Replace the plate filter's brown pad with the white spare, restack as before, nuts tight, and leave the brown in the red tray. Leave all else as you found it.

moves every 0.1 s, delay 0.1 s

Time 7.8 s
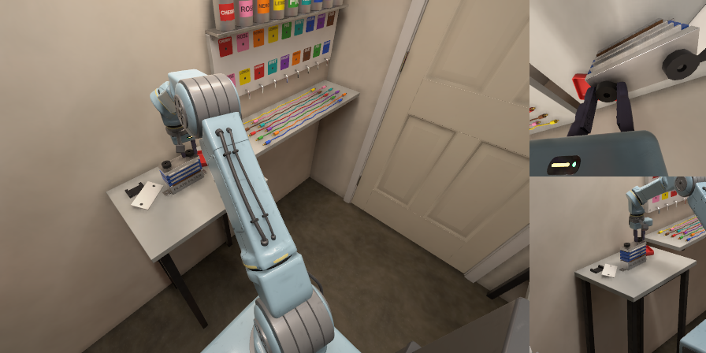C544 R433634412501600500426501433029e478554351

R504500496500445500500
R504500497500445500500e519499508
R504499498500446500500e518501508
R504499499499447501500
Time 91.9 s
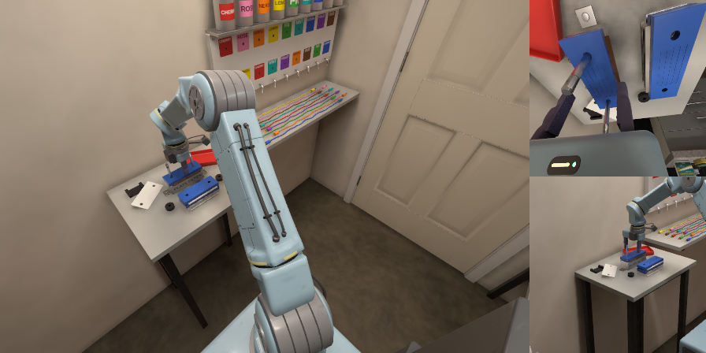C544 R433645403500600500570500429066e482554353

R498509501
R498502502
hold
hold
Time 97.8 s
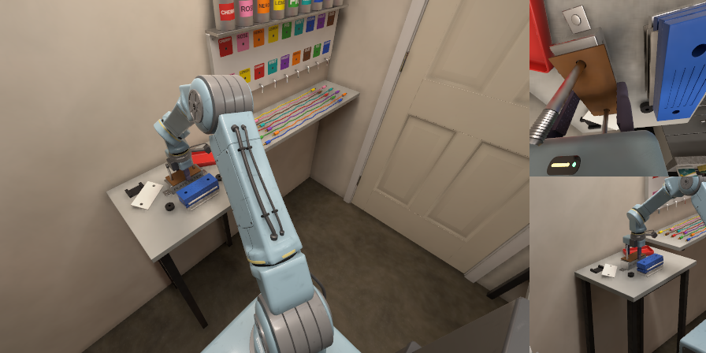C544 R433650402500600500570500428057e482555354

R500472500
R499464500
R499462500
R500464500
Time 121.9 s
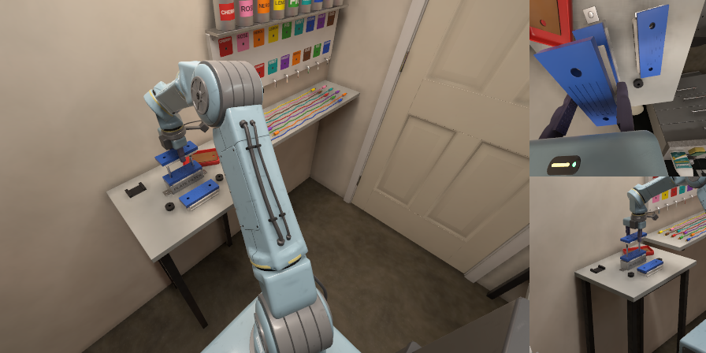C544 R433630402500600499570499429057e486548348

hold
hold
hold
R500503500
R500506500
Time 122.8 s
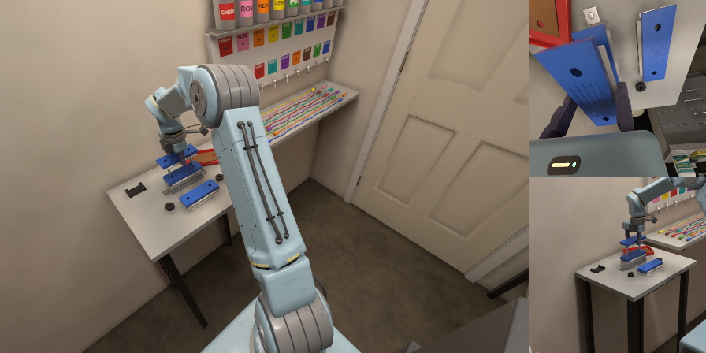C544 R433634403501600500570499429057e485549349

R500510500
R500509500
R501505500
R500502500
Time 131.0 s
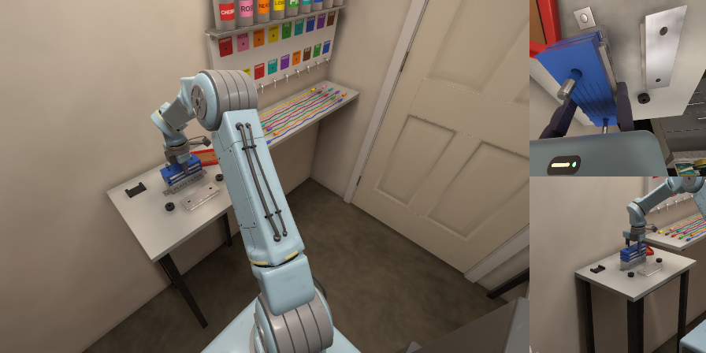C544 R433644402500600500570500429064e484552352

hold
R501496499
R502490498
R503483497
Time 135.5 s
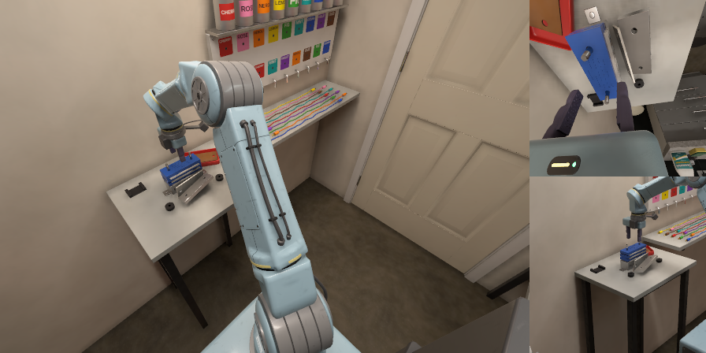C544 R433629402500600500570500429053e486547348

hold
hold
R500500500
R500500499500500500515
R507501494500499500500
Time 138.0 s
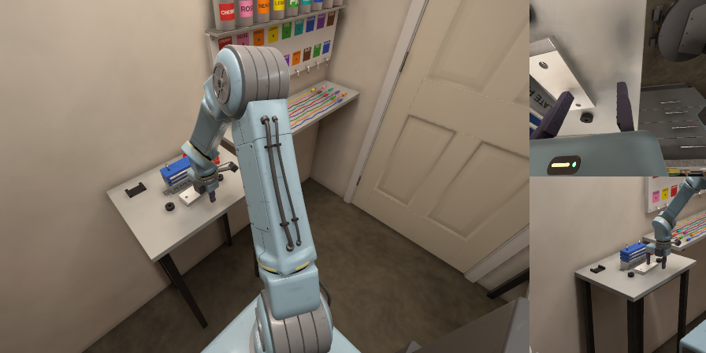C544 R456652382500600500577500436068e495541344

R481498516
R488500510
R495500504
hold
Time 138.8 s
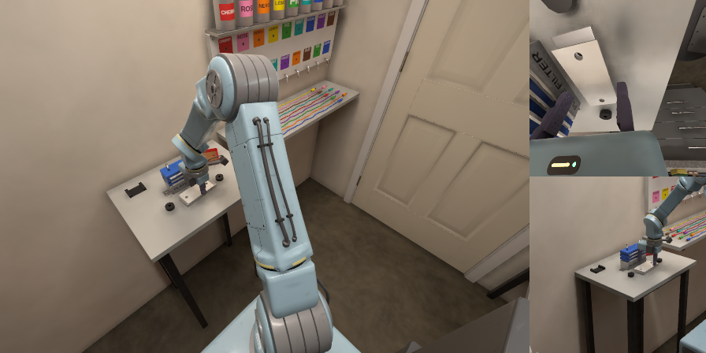C544 R449654388496600503577505436068e493545347

R500514501
R503509498499500498500
R505505494497500496500
R508501492497500496500
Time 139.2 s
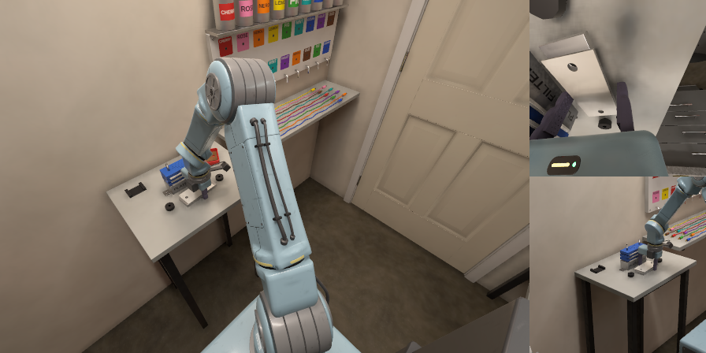C544 R450659387498600502576503435068e491547349

R509500493
R506500495
hold
hold
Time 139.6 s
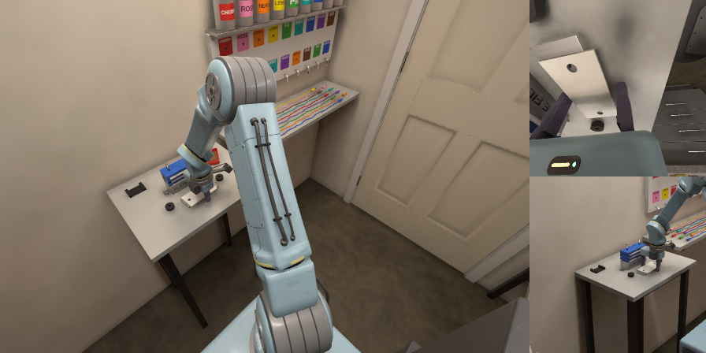C544 R452659385500600501576501435068e492546348

hold
R500500500499500500486
hold
hold
hold
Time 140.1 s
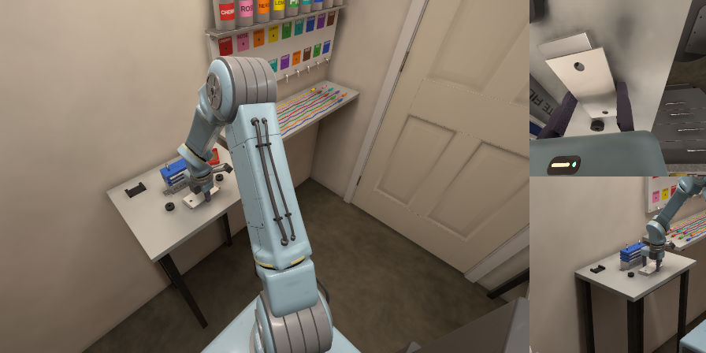C544 R452659385500600500576500435057e492546349

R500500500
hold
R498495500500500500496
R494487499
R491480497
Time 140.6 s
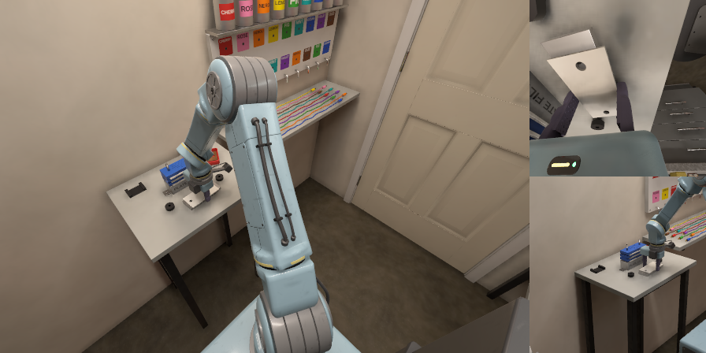C544 R451656385500600500576500435057e492545347

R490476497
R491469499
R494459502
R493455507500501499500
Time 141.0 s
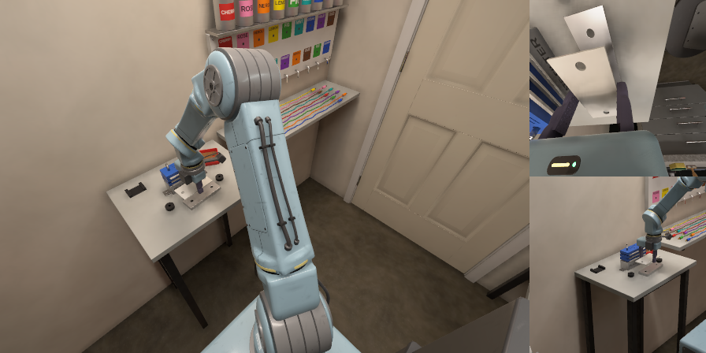C544 R448642384500600500576500435058e494539341

R488457516500502499500
R480471525500503500500
R474489534500505500500
R473502534500505500500
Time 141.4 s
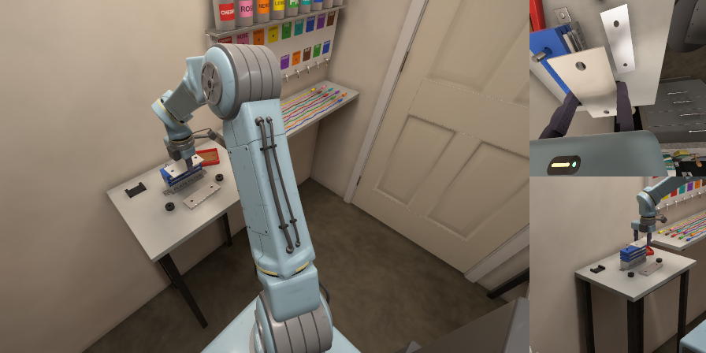C544 R439629395500600500573500431057e491541343

R479505527500504500500
R488503516
hold
hold
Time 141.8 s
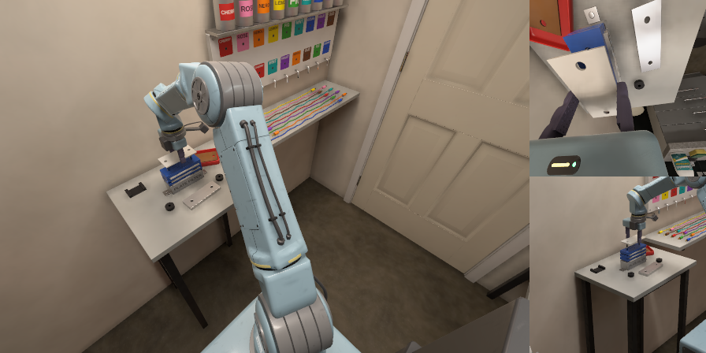C544 R433631402500600500570500429057e486548348

R500500500
hold
R500502501
R500505501
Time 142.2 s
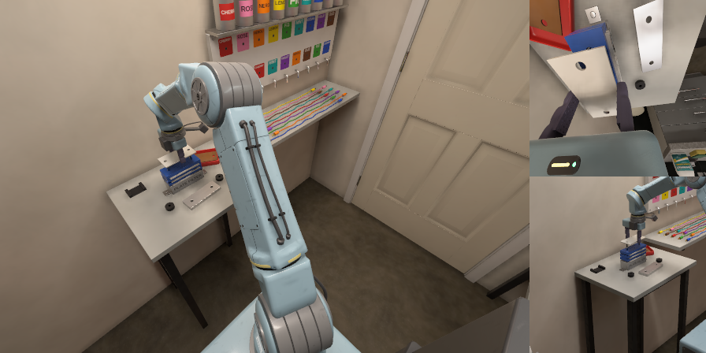C544 R433631403500600500570500429057e486548348

R500509501
R500511500
R500512500
R500513500
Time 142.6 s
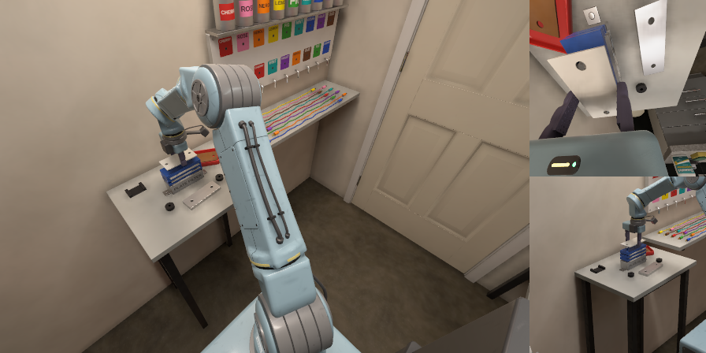C544 R433635403500600500570500429057e485549350

R500510499
R500505499
hold
hold
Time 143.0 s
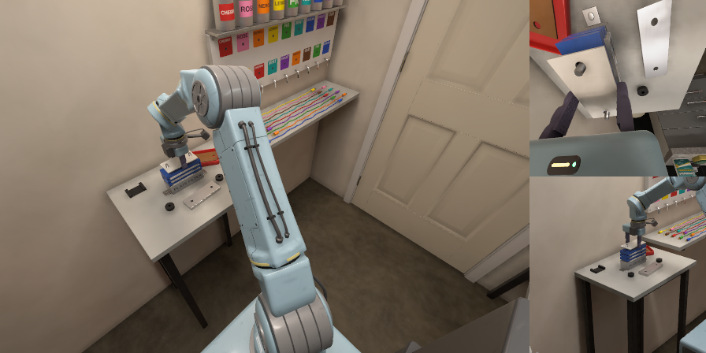C544 R433637403499600501570501429057e485550350

R500500499
R500496499499500498500
hold
R500497500
hold
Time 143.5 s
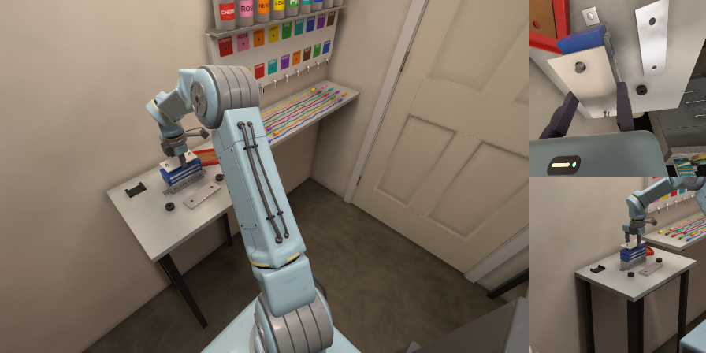C544 R433636403501600500570500429057e485550350

hold
R500505500
R500509500
hold
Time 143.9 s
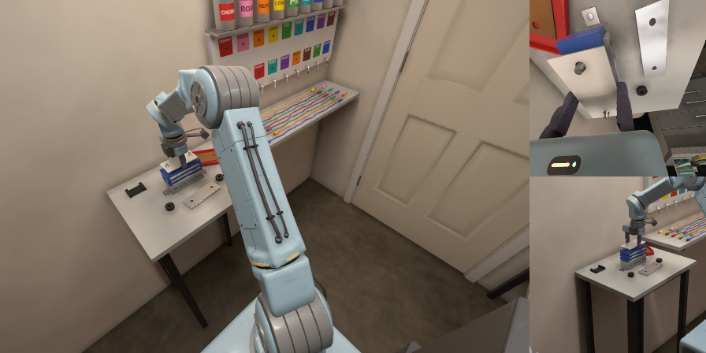C544 R433638403501600500570499429057e485550350

R500502500
hold
hold
R500503500
R500506500
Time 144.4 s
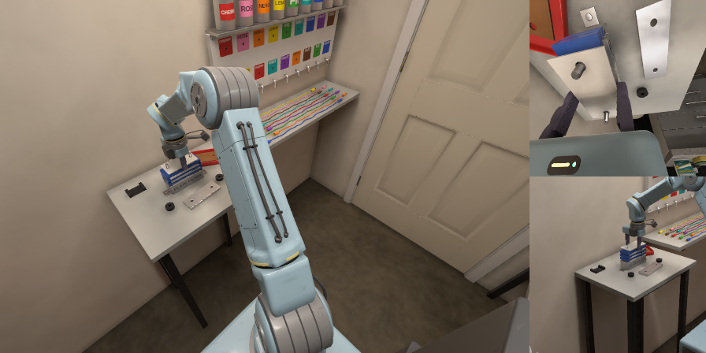C544 R433638403501600500570500429057e484551351

R500505500
hold
hold
R500500500500500500510
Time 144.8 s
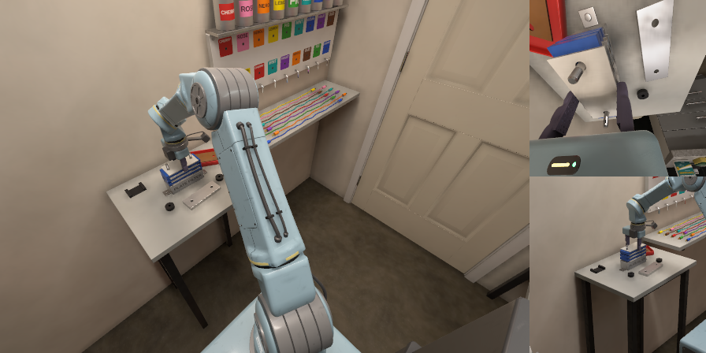C544 R433640403501600501570500429057e484551351

R500500500500500500509
hold
hold
hold
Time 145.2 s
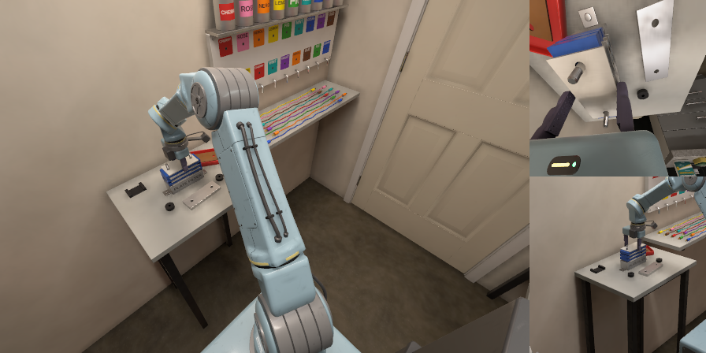C544 R433640403501600501570500429066e484551351

R501494499
R503488497
R509482491500499500500
R517479485500498500500
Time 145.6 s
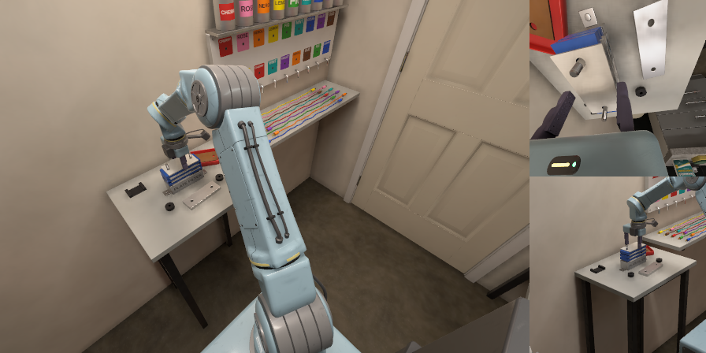C544 R435635401501600501571500429066e487548348

R526480477500497500500
R532487472499496500500
R530504474499496501500
R523524479500497501500
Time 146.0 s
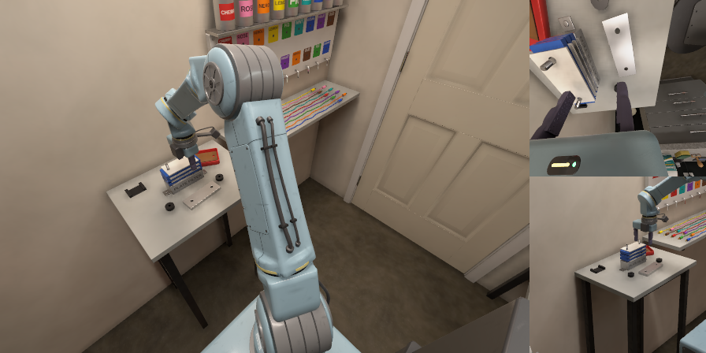C544 R447630390500600500575500433066e496538339

R515542487500498500500
R508548493
R503541497
R501527499
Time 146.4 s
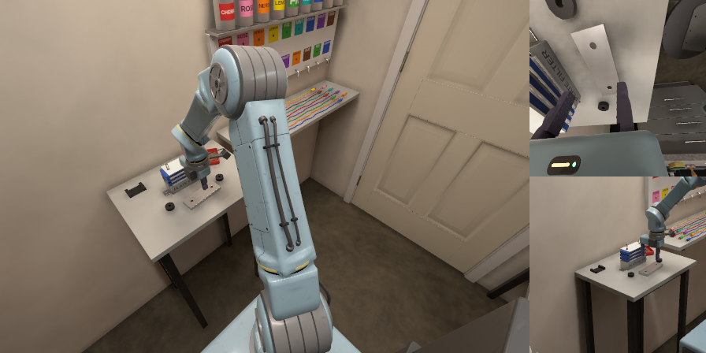C544 R452649386500600500576500435066e495542344

R500514499500499500500
hold
R500500500500500500500
hold
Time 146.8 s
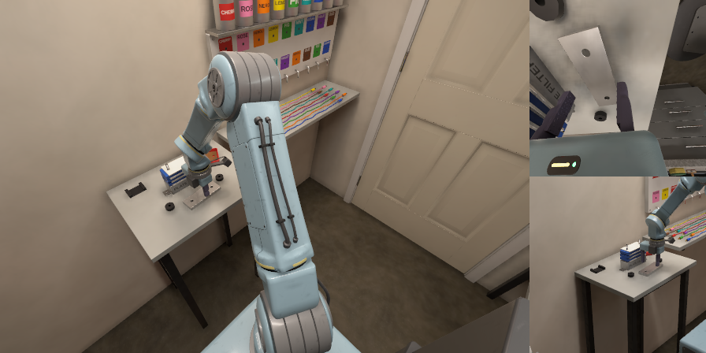C544 R452653386500600500576500435066e494543346

hold
hold
R499507501500500500492
R499514502
R499516502
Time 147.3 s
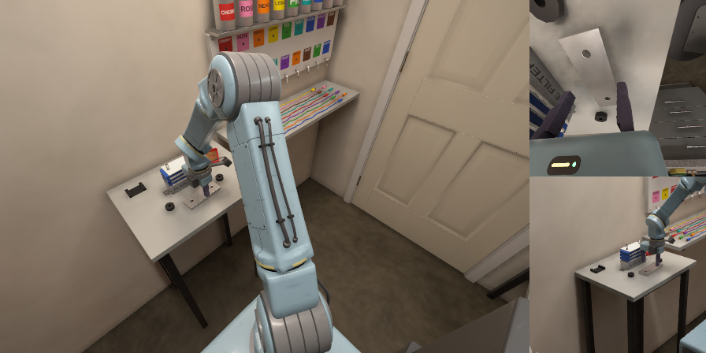C544 R452655386500600500576500435059e493545348

R500514501
R499510501
R498505502
hold
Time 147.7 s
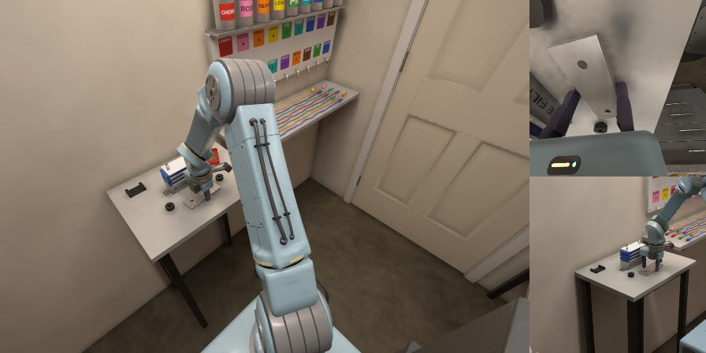C544 R451660387500600500576500435058e491548350

hold
hold
R500500500500500500486
hold
hold
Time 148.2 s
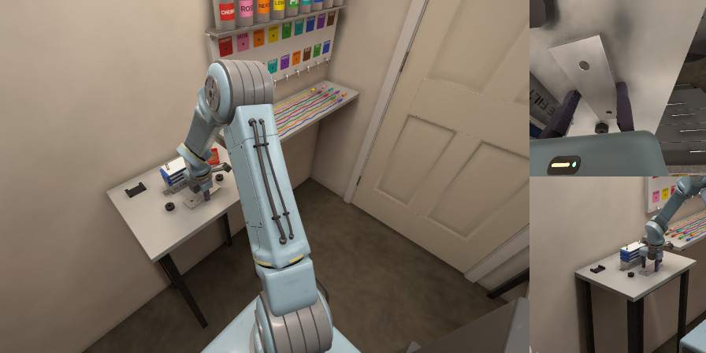C544 R451660387500600500576500435051e491548350

hold
R501495498
R504487495500500500495
R507478493
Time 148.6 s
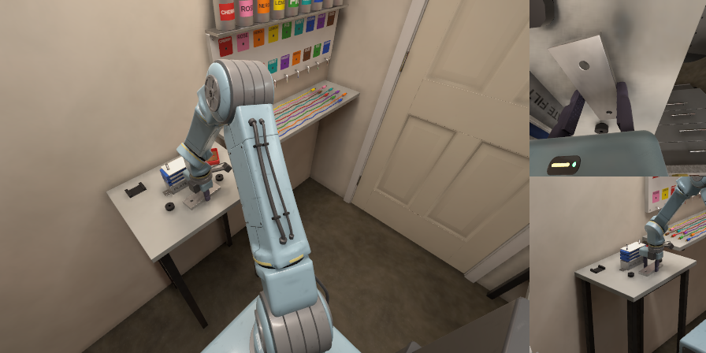C544 R452659387500600500576500435048e492546348

R507473493
R502467498
R493459506500501500500
R482455516500503500500
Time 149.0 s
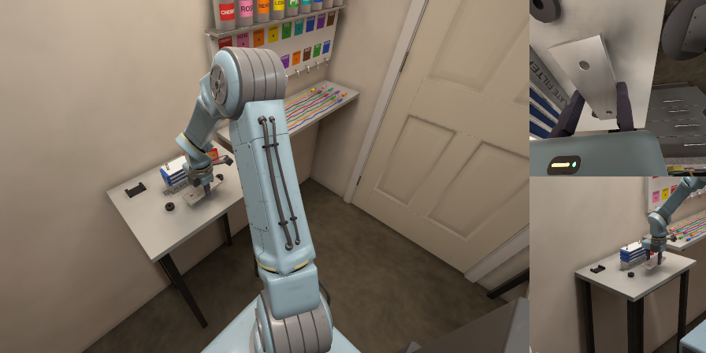C544 R453646385500600500576500435047e496539341

R471460526500503500500
R465467532500504500500
R463475533500504500500
R469486528500503500500
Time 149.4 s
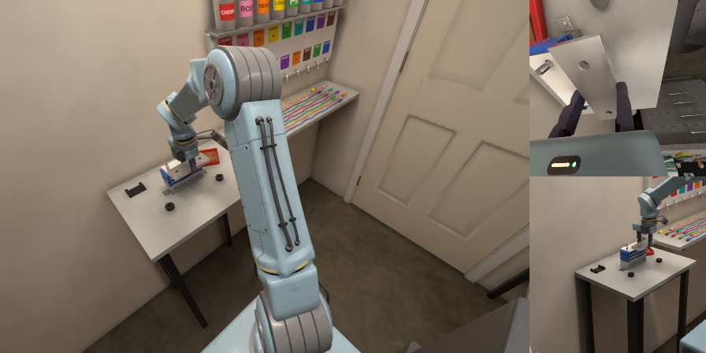C544 R440629397500600500572500431047e490543344

R479501518500502500500
R490506509
R497504503
R500500501
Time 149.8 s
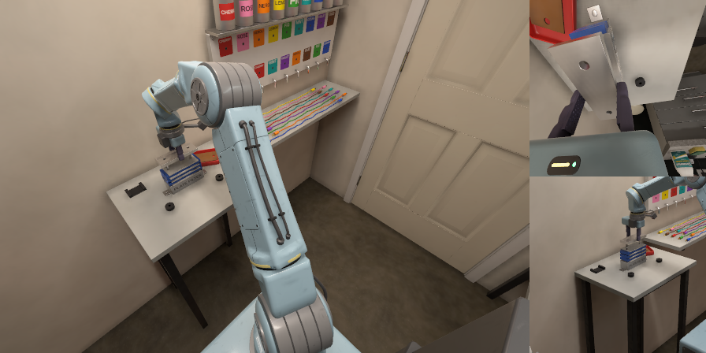C544 R432629403500600500570499429047e486548348

hold
hold
R500503500500501500500
R500507500
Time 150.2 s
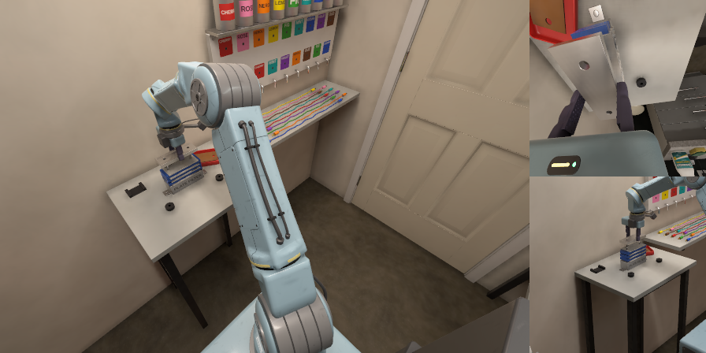C544 R432629403500600500570500428047e485548349

R500510499
R500511499
R500512500
R500511500
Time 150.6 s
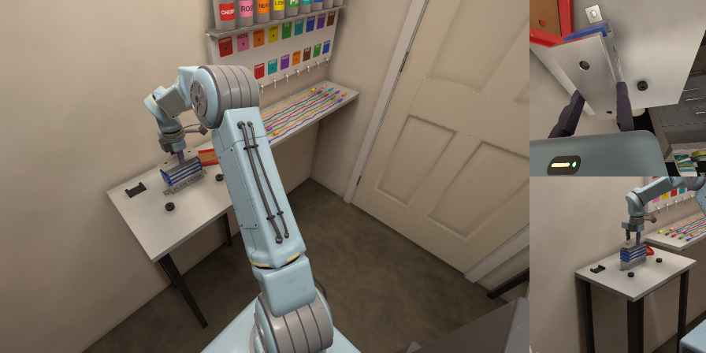C544 R432634403500600500570499428047e485550350

R500507500
hold
hold
hold
R500501500
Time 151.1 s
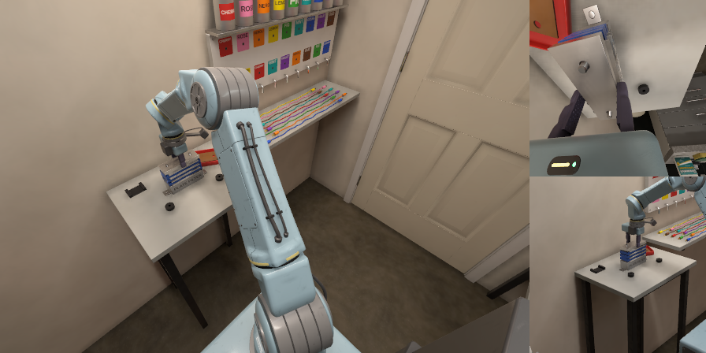C544 R432636403500600500570499428047e484551351

R500502500
hold
hold
hold
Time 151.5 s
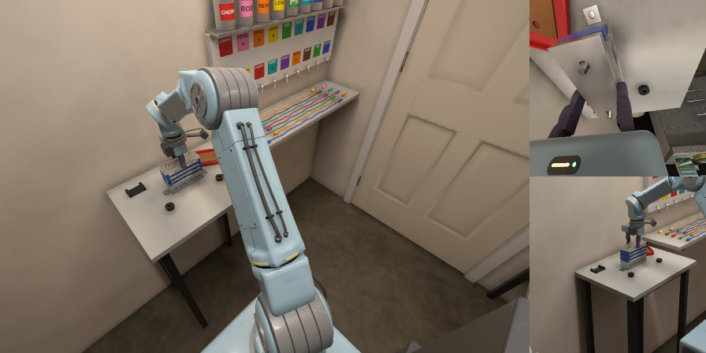C544 R432637403500600500570500428047e484551351

R500500500500500500510
R500500500500500500508
hold
hold
R501499500
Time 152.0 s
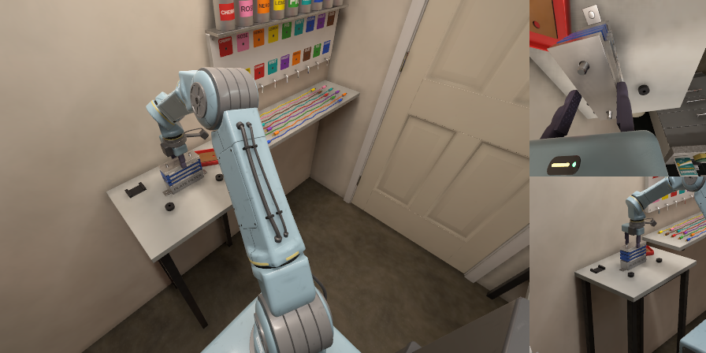C544 R432637403500600500570500428056e484551351

R502493499
R502486497
R499483491500498500500
R496483482500496500500
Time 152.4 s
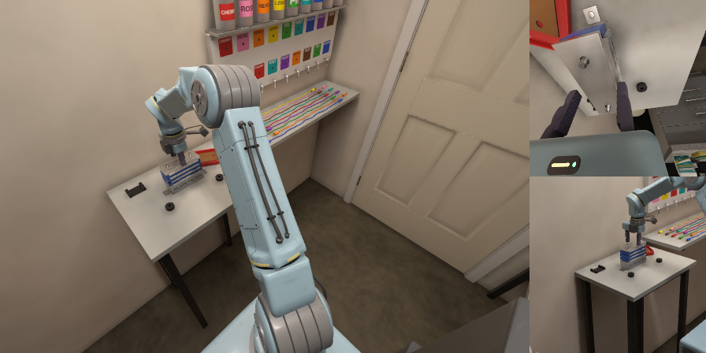C544 R432632401500600500570500429056e485548348

R492485465500492500500
R489489451500489500500
R489503450500489500500
R491521458500491500500
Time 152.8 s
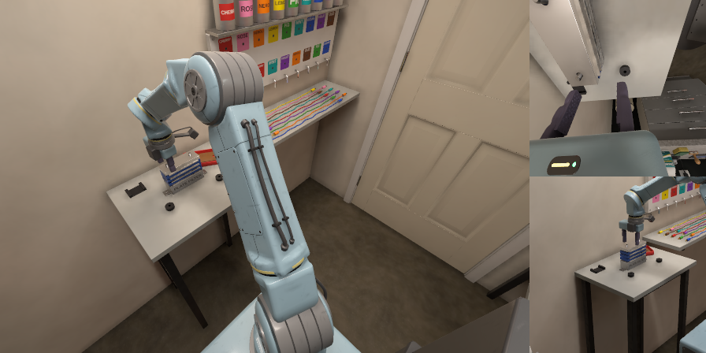C544 R429628383500600500580500440056e486540339

R493540471500494500500
R496551483500496500500
R499546493
R500532497
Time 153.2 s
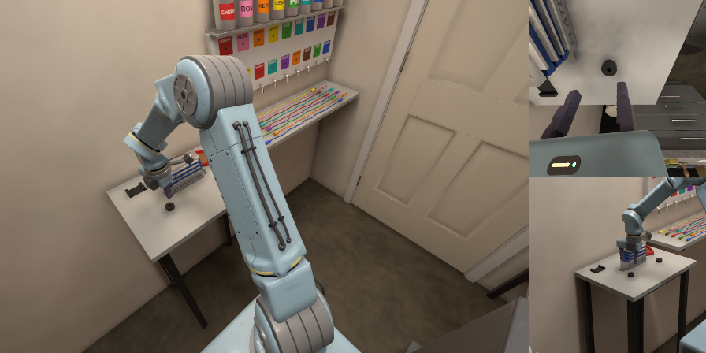C544 R427648374500600500584500445056e481544341

R500515499
R500505500
hold
hold
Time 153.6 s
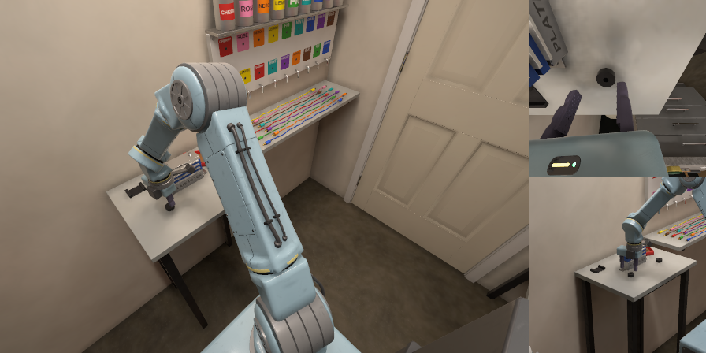C544 R427652374500600500584500445056e480546343

R500508501500500500484
R499515501500501500500
R499518500
R499516500
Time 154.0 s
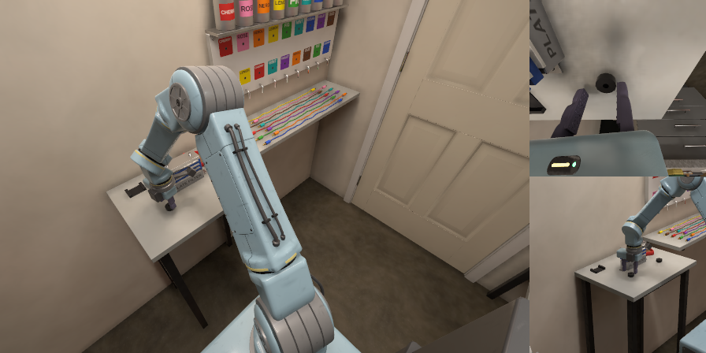C544 R426657374500600500583500444040e478549345

R499510501
R498504502
hold
hold
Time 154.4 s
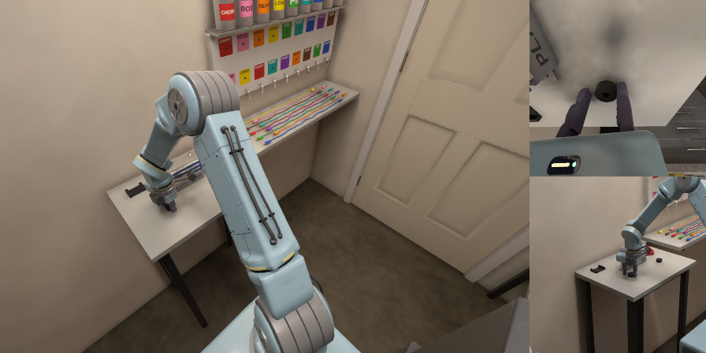C544 R426660375500600500583500444040e476550346

R500500500
hold
R500500500500500500460
hold
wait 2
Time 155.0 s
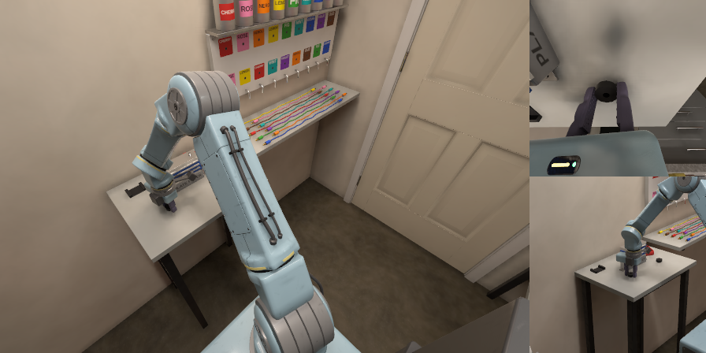C544 R426660375500600500583500444029e476551346

hold
hold
R500499500
R500490500
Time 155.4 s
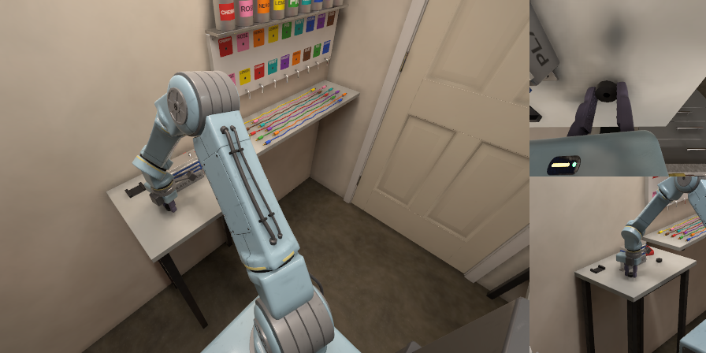C544 R426660375500600500583500445028e476550346

R500478501
R500463503500497500500
R499452506500492500500
R499448513500483500500
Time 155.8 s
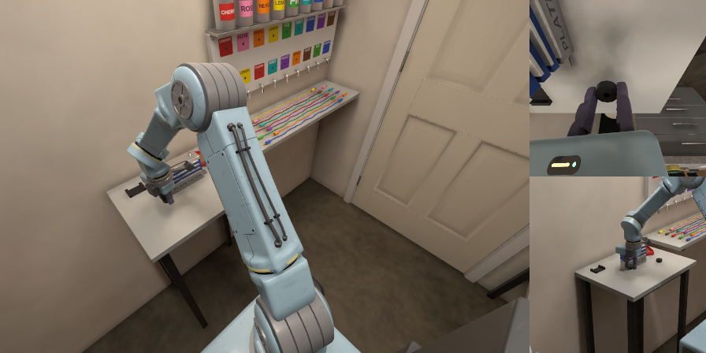C544 R426644376500600500586500449028e482544342

R498453521500474500500
R497466530499465500500e520509521
R497479535499458500500e524524539
R498489538500456500500e522533545
